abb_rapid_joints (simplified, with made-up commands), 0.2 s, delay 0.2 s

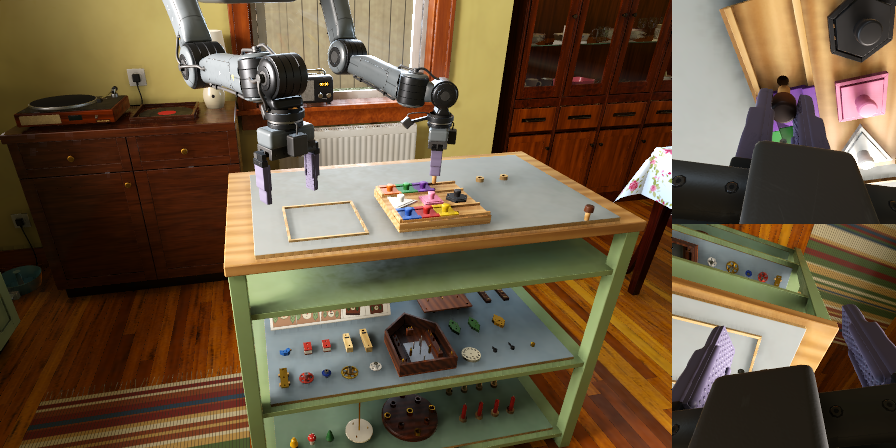R joints 30 2 3 69 -3 -98 -1, 596 -278 207, 0 0 -100, 0 -100 0, 94. L joints 20 -6 0 65 52 -83 -11, 516 254 97, 0 0 -100, 62 -79 0, 20. Torso joints 710. Base. Camera 1280 -710 542, -70 56 -45, 63 78 -1
T_ROB_R: MoveAbsJ [29.7,1.5,3.3,68.5,-2.5,-98.2,-1.1], v10, fine, tool0;
T_ROB_R: g_MoveTo 94.0;
T_ROB_L: MoveAbsJ [20.4,-5.7,-0.4,65.1,52.0,-83.3,-11.4], v10, fine, tool0;
T_ROB_L: g_MoveTo 20.4;
Set_torso [710.1];
Set_base [0.0,0.0,0.0];

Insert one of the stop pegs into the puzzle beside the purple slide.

T_ROB_L: MoveAbsJ [20.4,-6.7,1.5,63.9,50.4,-81.2,-11.3], v40, fine, tool0;
T_ROB_L: g_MoveTo 17.6;
Set_base [0.0,-0.1,0.0];
